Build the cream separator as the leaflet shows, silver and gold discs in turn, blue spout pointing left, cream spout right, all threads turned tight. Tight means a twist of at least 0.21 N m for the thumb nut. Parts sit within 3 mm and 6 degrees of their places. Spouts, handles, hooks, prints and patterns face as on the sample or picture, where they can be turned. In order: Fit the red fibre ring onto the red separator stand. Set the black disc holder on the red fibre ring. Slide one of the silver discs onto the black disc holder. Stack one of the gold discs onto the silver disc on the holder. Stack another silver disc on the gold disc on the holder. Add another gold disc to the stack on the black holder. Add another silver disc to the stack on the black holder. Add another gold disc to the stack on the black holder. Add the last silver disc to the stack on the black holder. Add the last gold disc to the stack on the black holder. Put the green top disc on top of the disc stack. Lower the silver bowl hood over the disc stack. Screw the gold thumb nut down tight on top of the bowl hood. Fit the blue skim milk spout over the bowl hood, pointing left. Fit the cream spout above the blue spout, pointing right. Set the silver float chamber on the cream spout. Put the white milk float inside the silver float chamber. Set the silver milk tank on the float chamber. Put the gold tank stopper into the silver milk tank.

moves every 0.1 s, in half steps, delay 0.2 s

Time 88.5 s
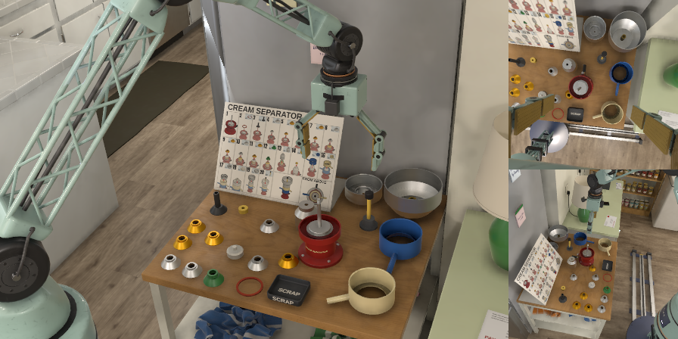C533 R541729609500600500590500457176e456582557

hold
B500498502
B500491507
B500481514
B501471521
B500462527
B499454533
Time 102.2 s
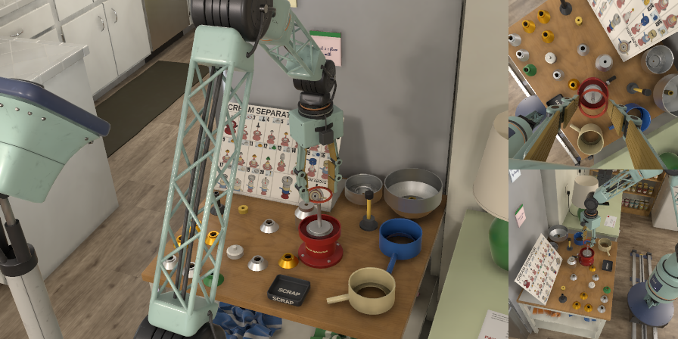C533 R527755617500600500590500543075e487595535

R500556500
R500566500
R500570500
R500570500
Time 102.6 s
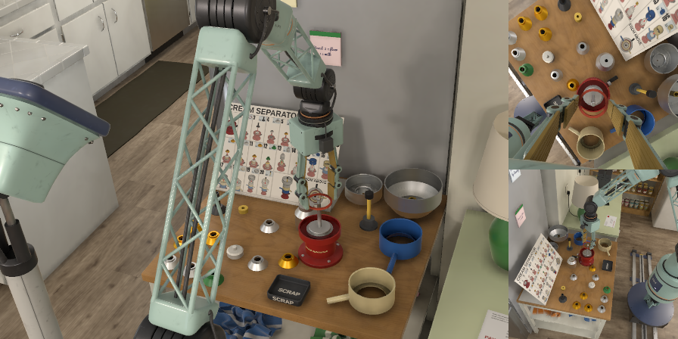C533 R527762617500600499590500543075e489598539

R500564500
R500554500
R500540500
R500528500
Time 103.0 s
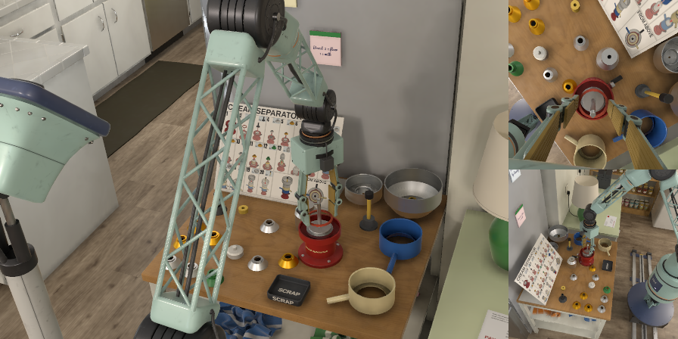C533 R527777617500600499590501543075e492604547

R500516500
R500508500
hold
hold
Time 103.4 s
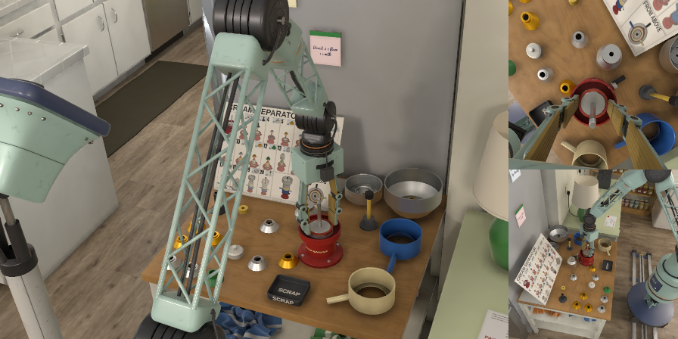C533 R527783617500600500590500543075e494607550

R500500500500500500510
R500500500500500500506
hold
hold
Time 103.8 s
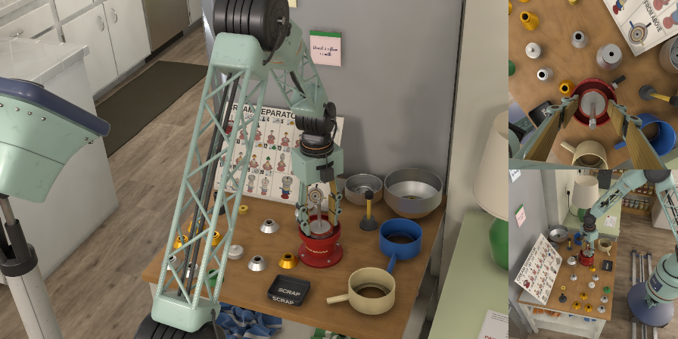C533 R527783617500600500590500543075e494607550

hold
hold
R500496500
R500488500
R500462500
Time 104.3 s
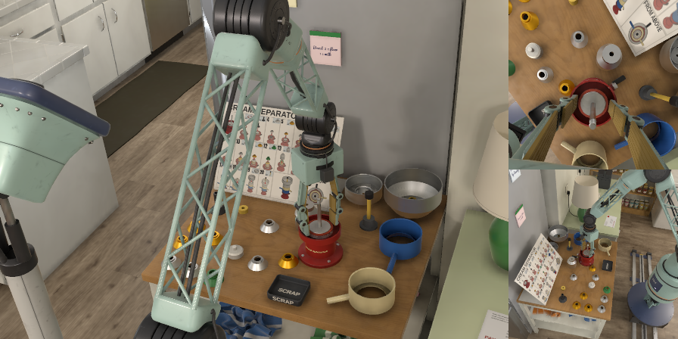C533 R527783617500600500590500543081e494607550

R500428500
R500396500500500500460
R500378500500500500460
R490376507498500501460
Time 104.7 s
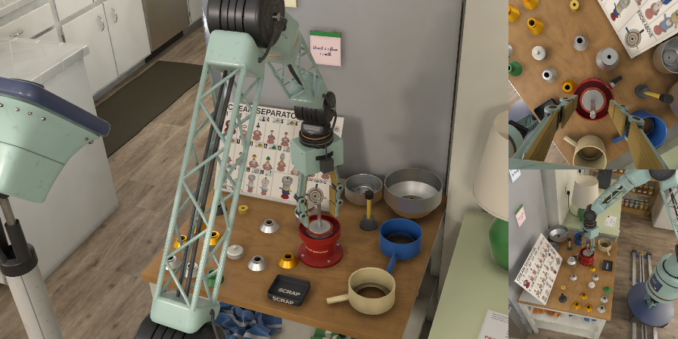C533 R527773617500600500590500543081e492603546

R475384518498500501460
R451408540498500501471
R425438559
R407472575
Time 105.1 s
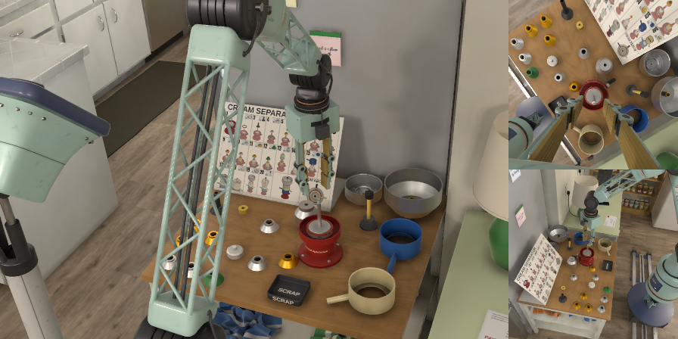C533 R524749619500600501590499543045e485594534

R397500583
R395520584
R397536583
R398544580
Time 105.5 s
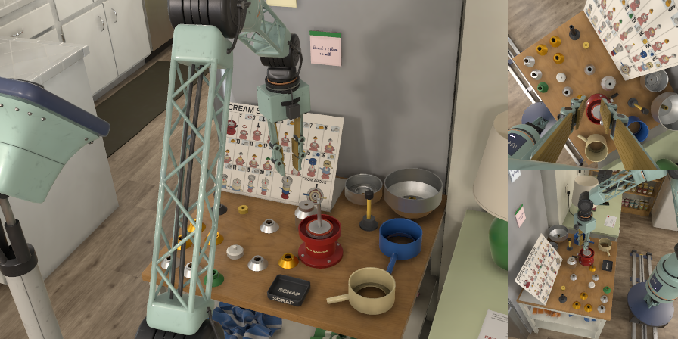C533 R505743634501600500590499543038e476594538

R398550580
R399558579
R401562578
R405566576
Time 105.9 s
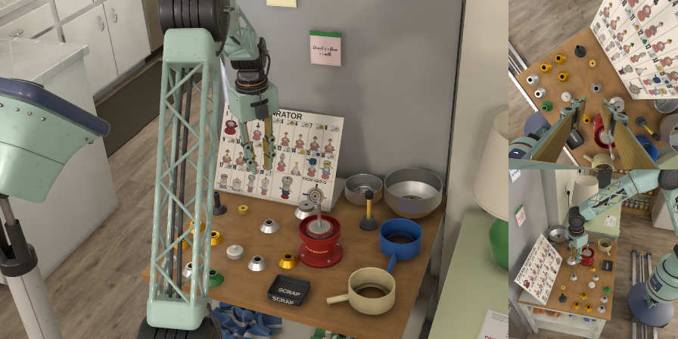C533 R485752650501600499590499543038e467602552

R406568574
R407574573
R409578572
R419578564
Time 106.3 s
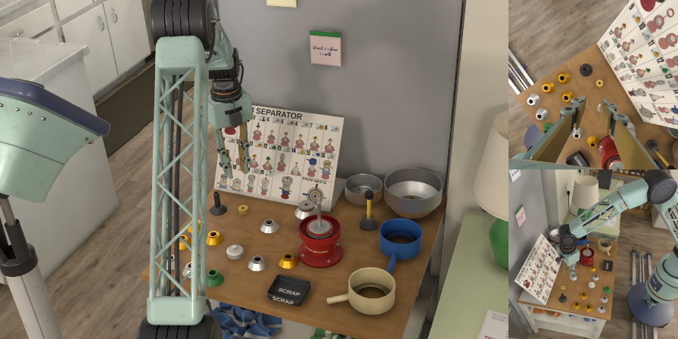C533 R466765665501600498590500543038e459613567

R433574552
R454562536
R475548520
R490532507
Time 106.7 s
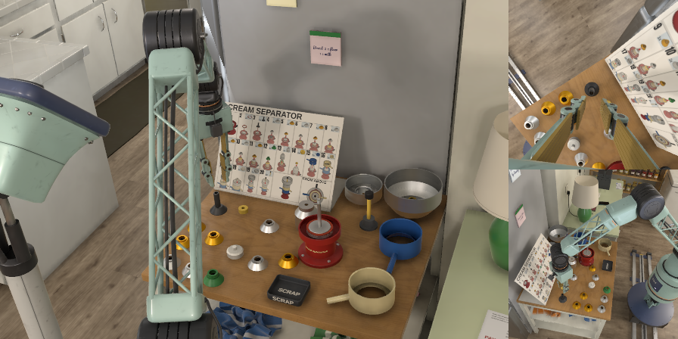C533 R451779677501600498590500543038e450626581

R498518501
hold
hold
hold
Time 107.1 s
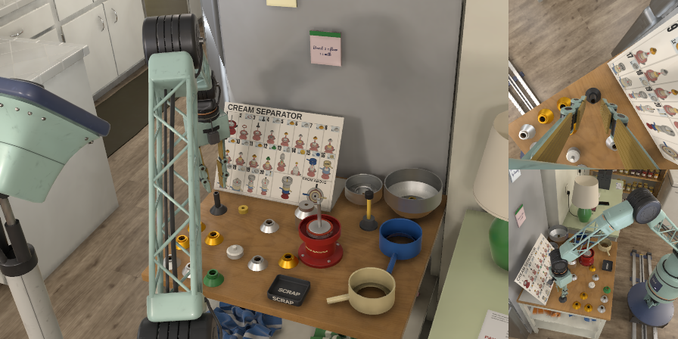C533 R449785679500600500590500543038e449630584

R500508500
R500516500
R500534500
R500544500
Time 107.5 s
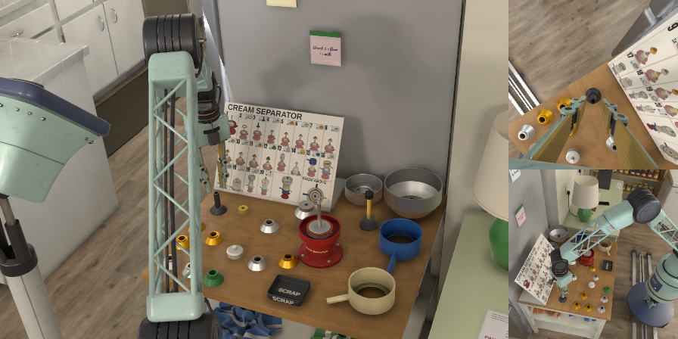C533 R449786679500600500590500543038e449630585

R500544500
R501530502
R501516502
R500508500500500500475
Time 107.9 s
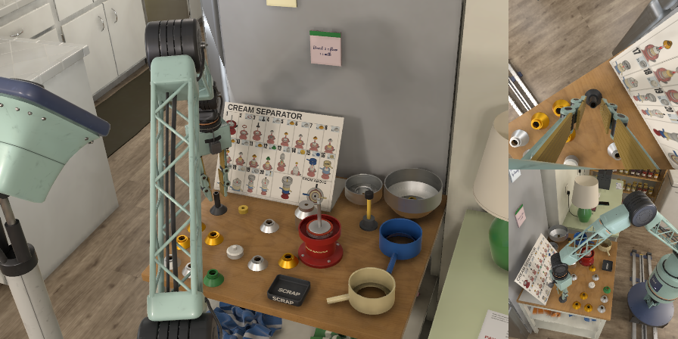C533 R449794679500600500590500543038e449634587

hold
hold
hold
hold
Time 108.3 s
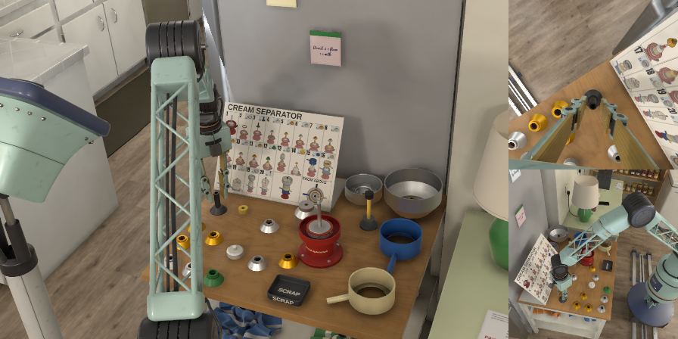C533 R449795679500600500590500543030e449635588

hold
hold
R500492500500500500494
R502480499
R512452489
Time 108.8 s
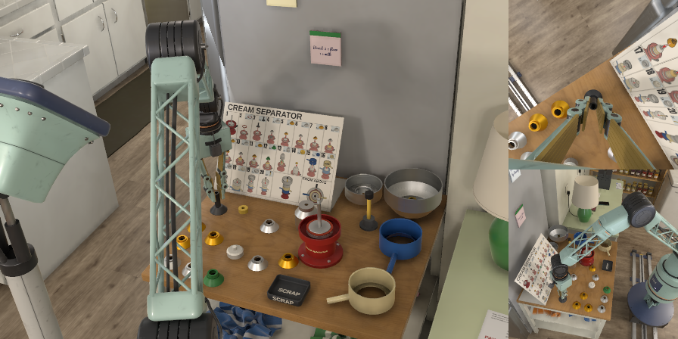C533 R449795679500600500590500543018e449635588

R529426478
R550408462
R564406450
R574412440
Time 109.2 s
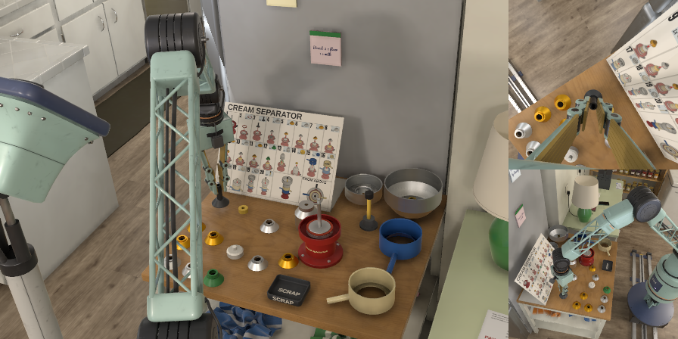C533 R453784676500600501590499543018e450629583

R580414437
R583420435
R583422435
R586426431
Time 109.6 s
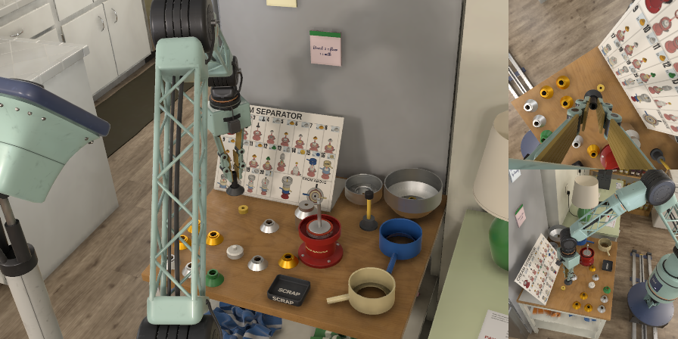C533 R468766664499600502590500543018e458614569

R587428430
R590432431
R591436428
R593440427
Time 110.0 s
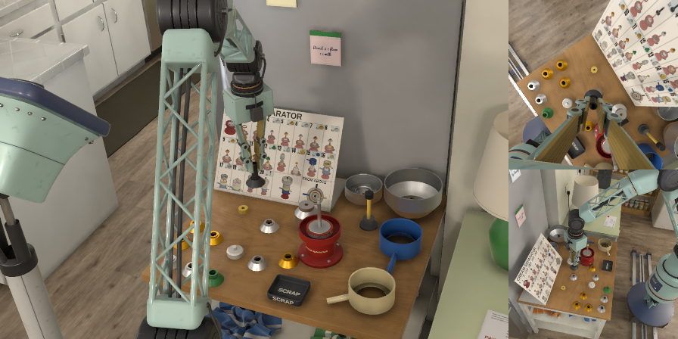C533 R485751650499600502590500543018e466603553

R594442426
R596448426
R598456425
R597474423
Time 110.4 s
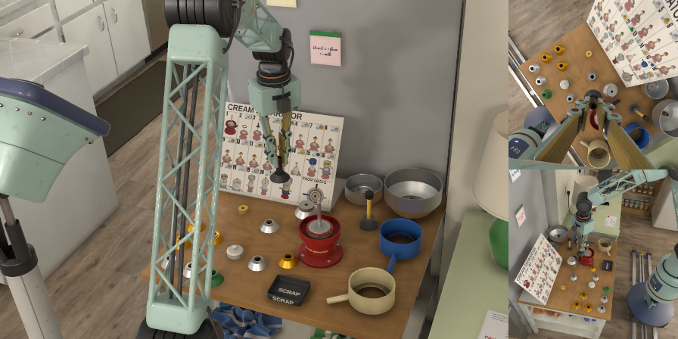C533 R504738635499600502590500543018e473594539

R593492425
R573520445
R548542463
R523548483
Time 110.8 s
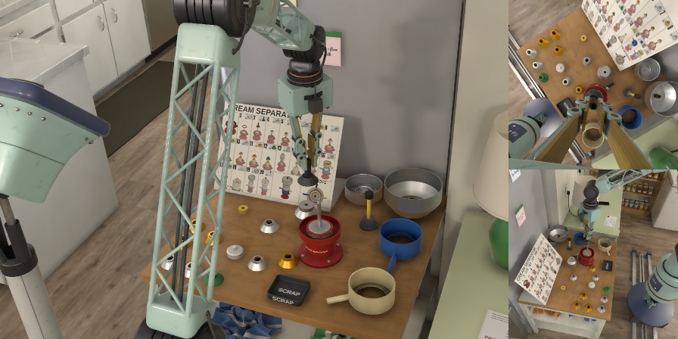C533 R523734620499600502590501543018e480590527

R509536495
R502522499
R500512500
hold
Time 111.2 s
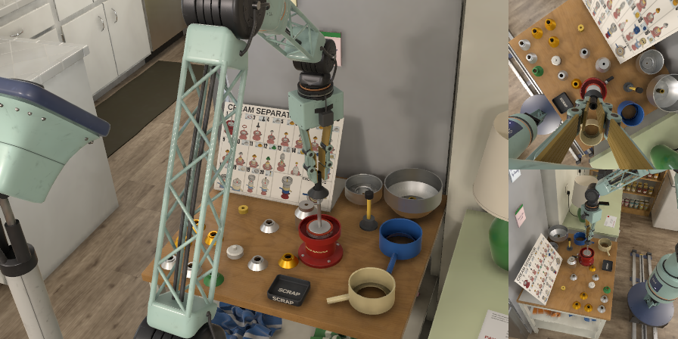C533 R527742617500600500590500543018e484591529

hold
hold
R500504500
R500510500
R500524500
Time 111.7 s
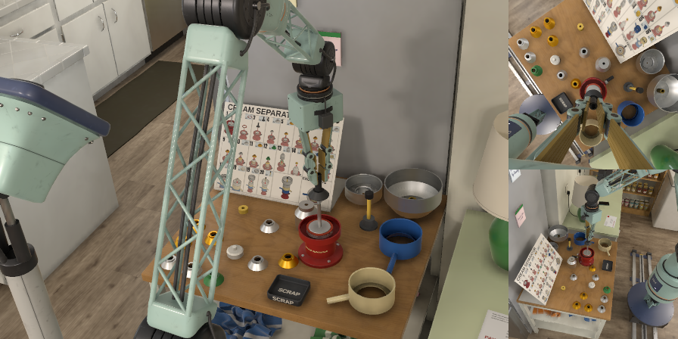C533 R527743617500600500590500543018e484592529

R500536500
R501552502
R500562500
R500570500
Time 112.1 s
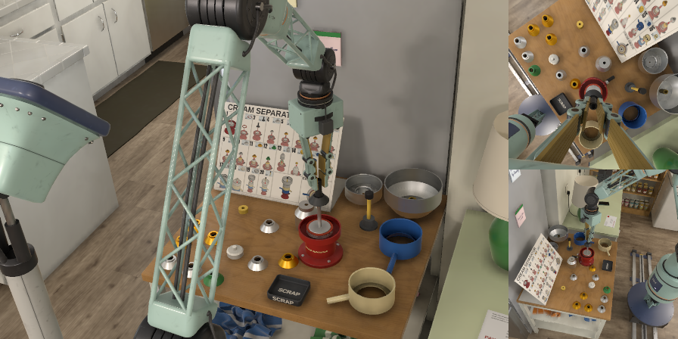C533 R527748617500600500590500543018e485593532

R500568500
R500560500
R499550498
R500536500
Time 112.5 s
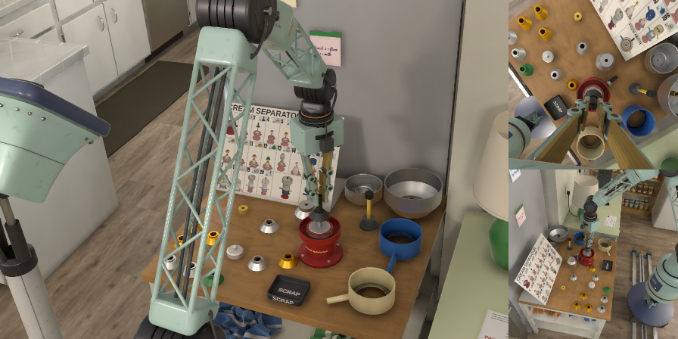C533 R527762617500600499590500543018e488598538

R500526500
R500516500
hold
R500502500
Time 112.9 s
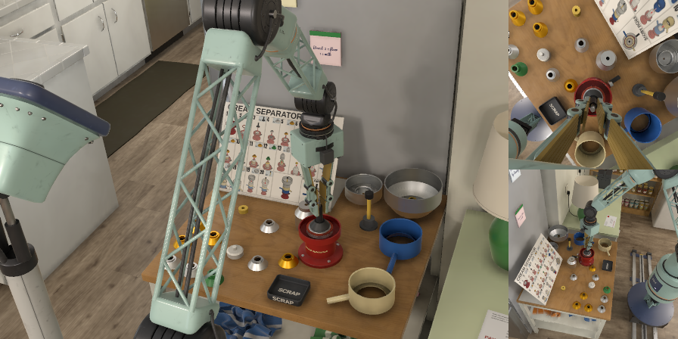C533 R527770617500600500590500543018e490601543

hold
R500500500
hold
R500500500500500500514
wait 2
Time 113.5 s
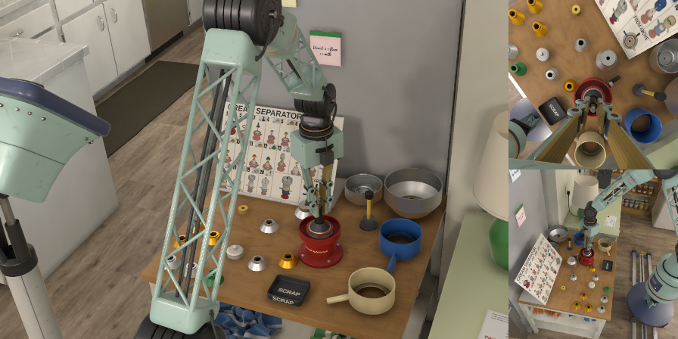C533 R527770617500600500590500543018e491601543

hold
hold
R500490500
R500476500500500500514
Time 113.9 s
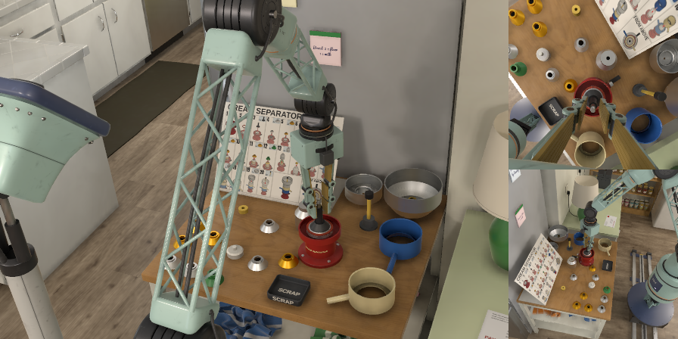C533 R527770617500600500590500543032e491601543

R500442500
R497416499
R482408496
R463426495
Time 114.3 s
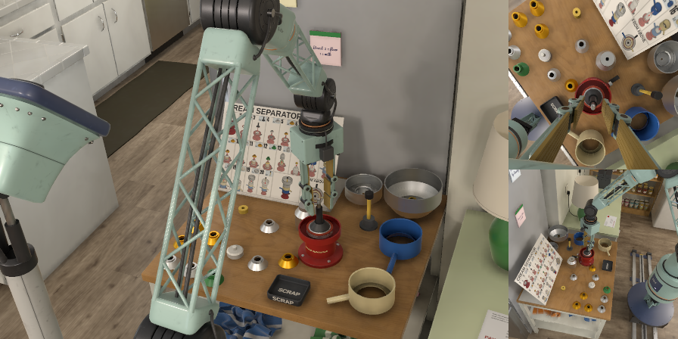C533 R527765617500600500590500543046e489599540

R433470489
R410512485
R396552483
R395576482
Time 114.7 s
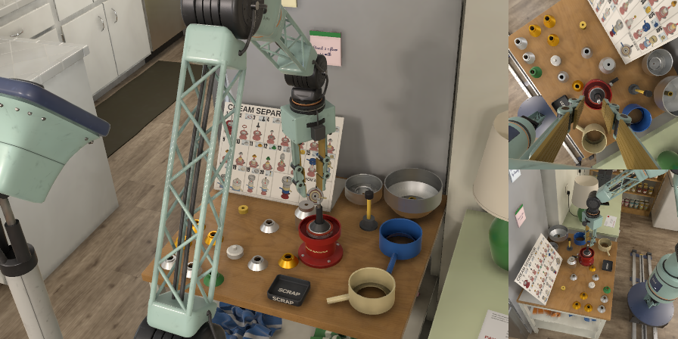C533 R520750615500600500590499543046e482592531

R399594482
R407602484
R415608485
R423612487
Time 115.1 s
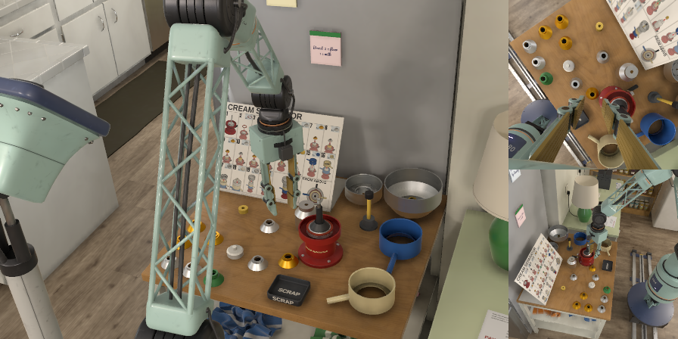C533 R499764612502600500590499543046e474593536

R441606491
R460594492
R479570495
R492548498
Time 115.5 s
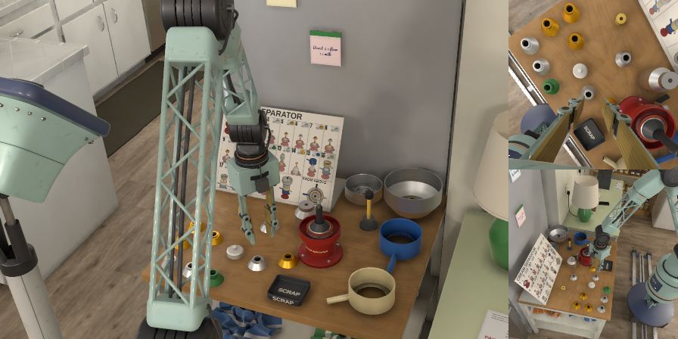C533 R484786610502600499590499543046e469601550

R499524498
R500512500
hold
hold
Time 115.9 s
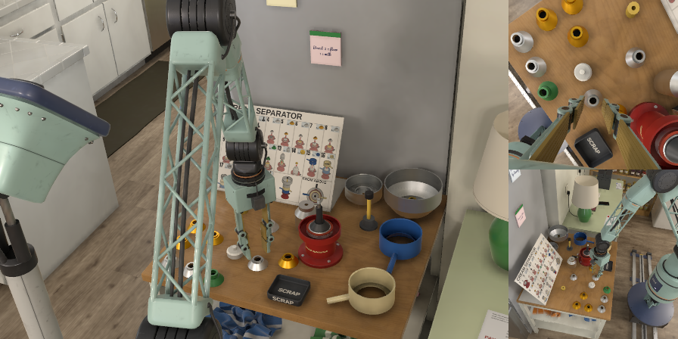C533 R481797609500600500590500543046e470606558

hold
R500506500
R500516500
R500524500
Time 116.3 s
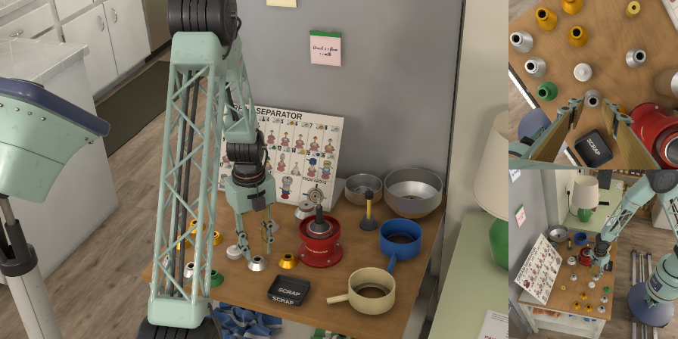C533 R481797609500600500590500543046e470607558

R500526500
R500520500
R500512500500500500478
hold
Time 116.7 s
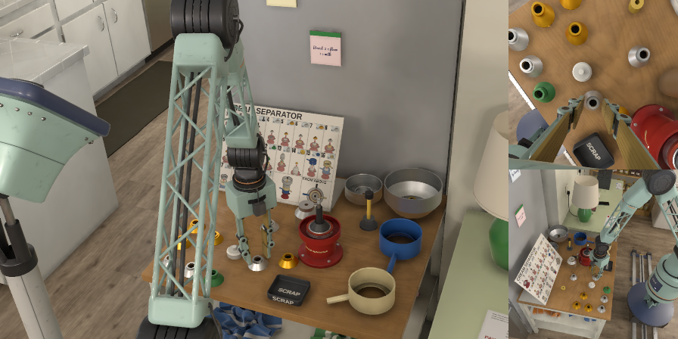C533 R481802609500600500590500543046e471609561

hold
hold
hold
hold
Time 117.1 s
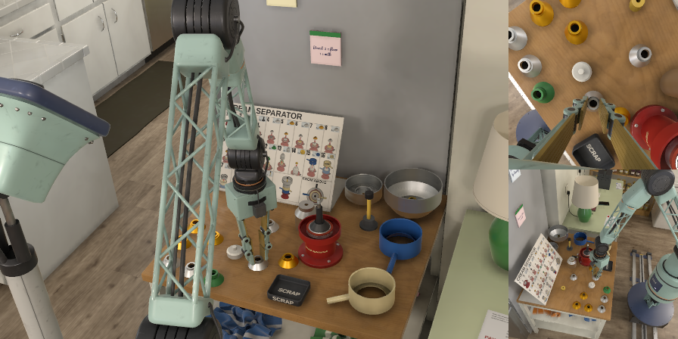C533 R481803609500600500590500543029e471610562

R500500500500500500494
R500492500
R502478499
R504446500
R507416501
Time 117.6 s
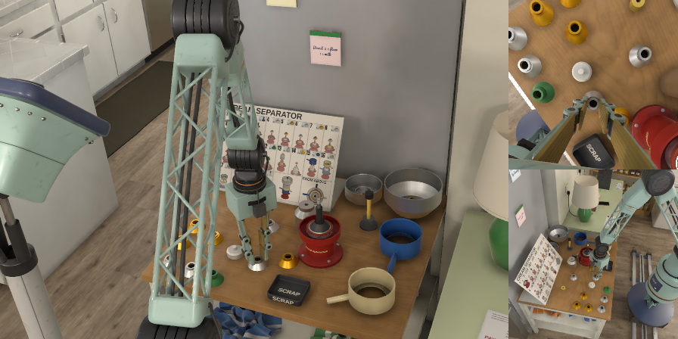C533 R481802609500600500590500543029e471610562

R517390502
R531380506
R545378508
R556382511
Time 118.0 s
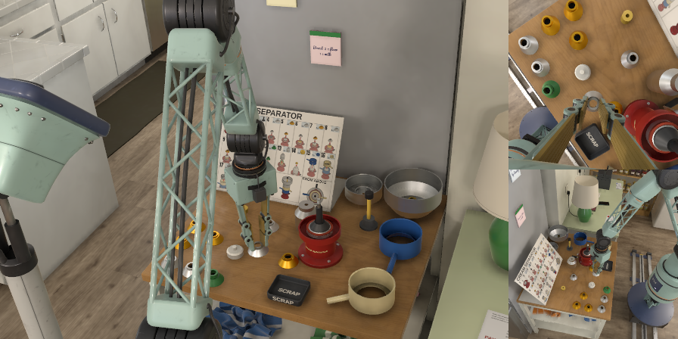C533 R483787609500600501590499543028e470601550

R570388512
R580396514
R592406514
R600418517
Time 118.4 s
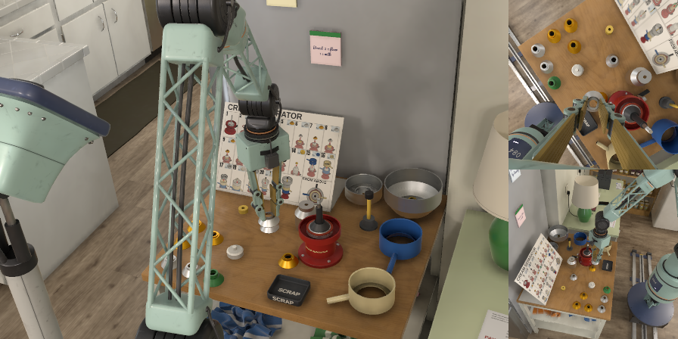C533 R494762611499600501590500543028e471591533

R610438518
R611460520
R590498515
R562526510
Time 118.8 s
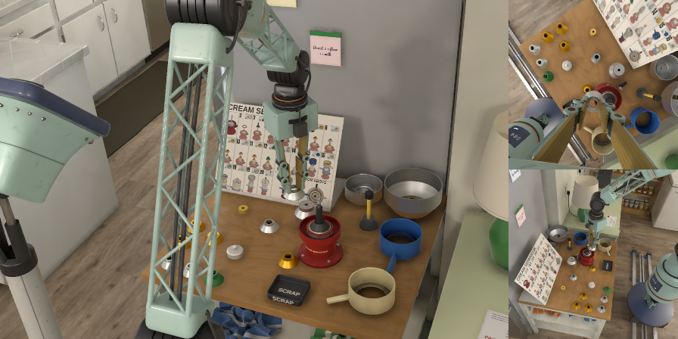C533 R513745614499600500590501543028e478589527

R531542506
R513536502
R503524501
R500512500
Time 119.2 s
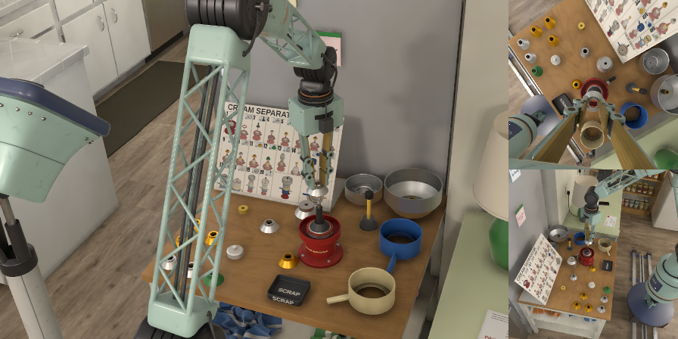C533 R527747617499600499590502543028e485593532

hold
hold
hold
R500504500
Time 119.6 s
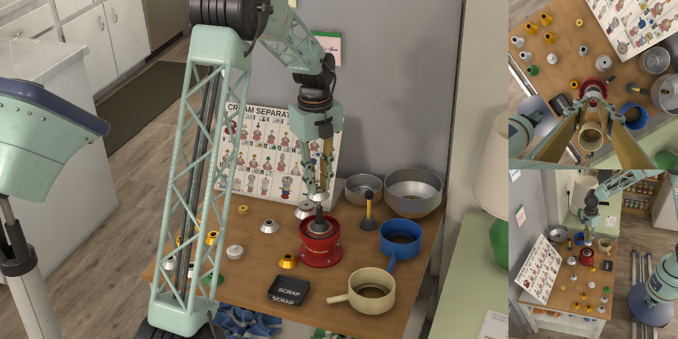C533 R527750617500600500590500543028e486594533

R500510500
R500524500
R500536500
R501550502
R501560502
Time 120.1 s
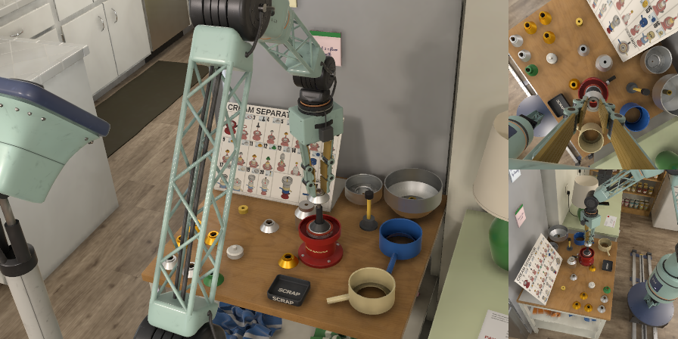C533 R527753617500600500590500543028e486595534

R500568500
R499568498
R500558500
R500548500
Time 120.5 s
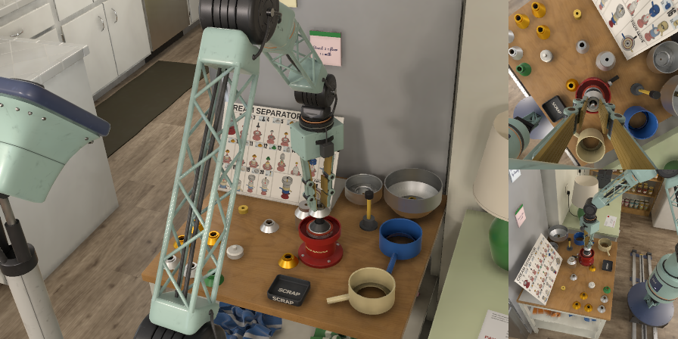C533 R527766617500600499590501543028e489599540

R499534498
R500524500
R500514500
R500508500
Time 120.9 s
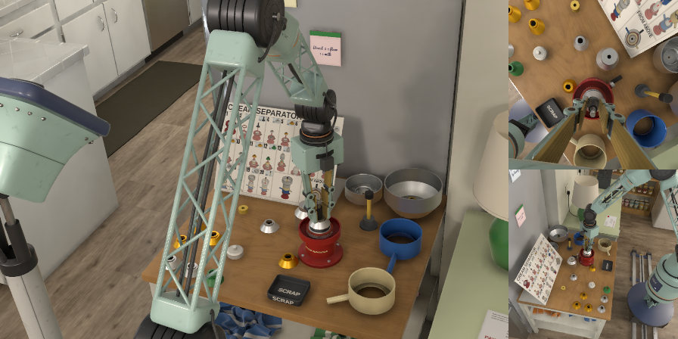C533 R527775617500600500590500543028e492603546

hold
hold
R500502500500500500513
hold
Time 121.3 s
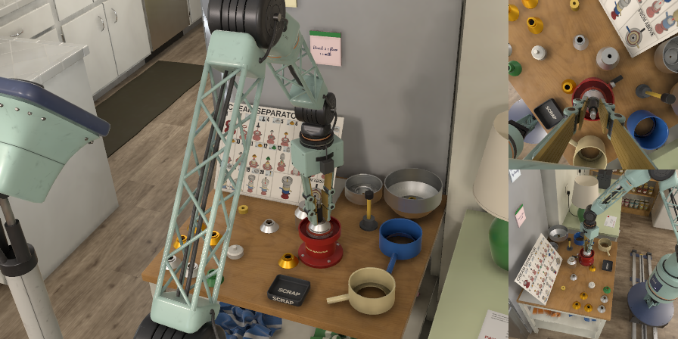C533 R527777617500600500590500543028e492604547

hold
hold
R500498500
R500490500
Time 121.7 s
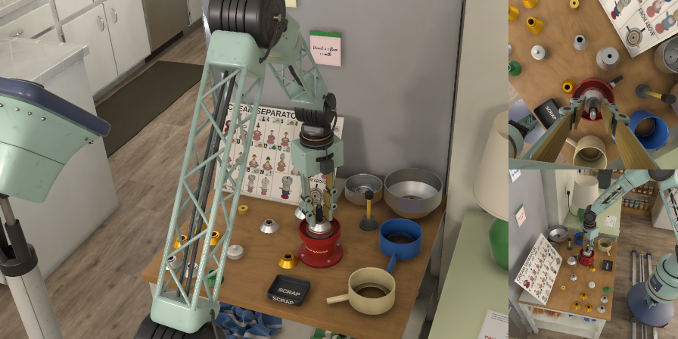C533 R527777617500600500590500543042e492604547

R500478500
R500448500
R500418500500500500504
R497392499500504500500
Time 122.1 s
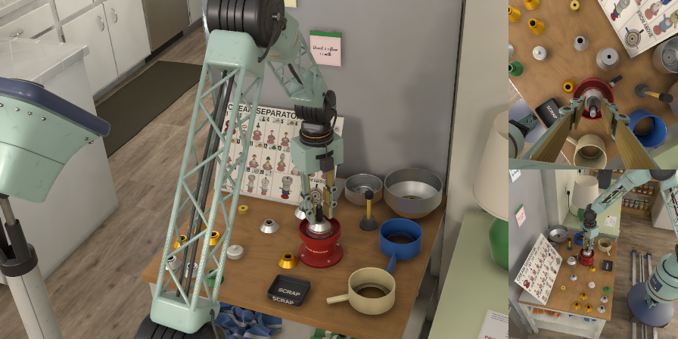C533 R527774617500600500590500543042e492603546

R493386499500512500500
R484406495498530501500
R474438494498548501500
R466476491498562501500
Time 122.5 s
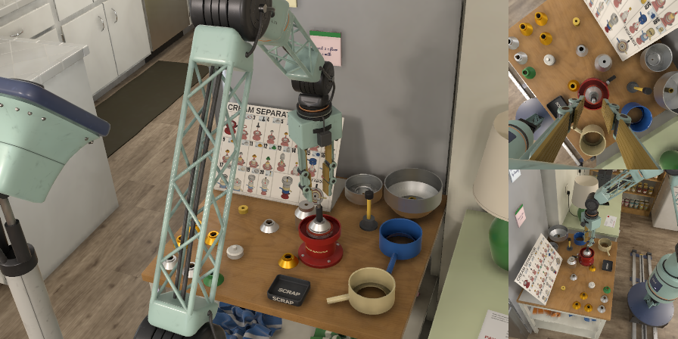C533 R526752617501600501593499538046e486595535

R462496489499568503500
R462516489499570503500
R464528488499570503500
R462538489498570501500
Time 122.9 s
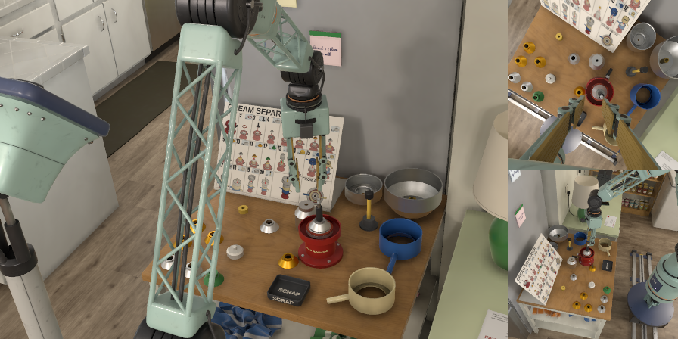C533 R519748615500600501600500494046e481591529

R462546489500570500500
R462556489500570500500
R461564487501568502500
R462582489499568503500
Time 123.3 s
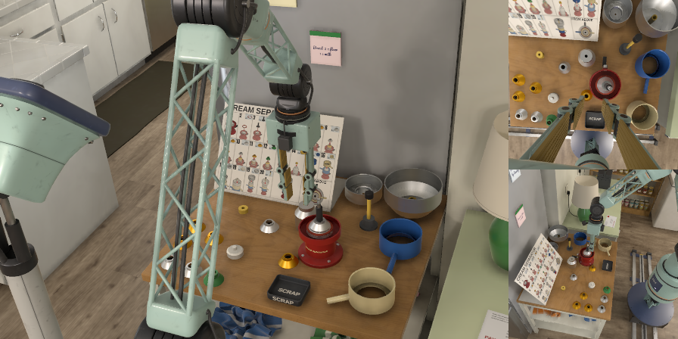C533 R512756612501600500585499447046e479591531

R465594489501564502500
R474606494501548502500
R484608495501528502500
R494602497501512502500
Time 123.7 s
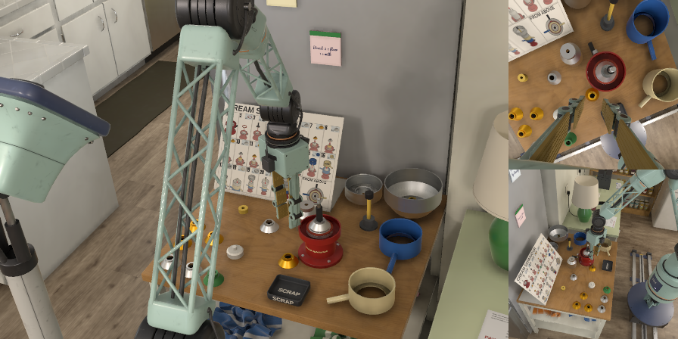C533 R504773610500600500552500414046e479596539

R499588498
R499562498
R500540500
R500518500
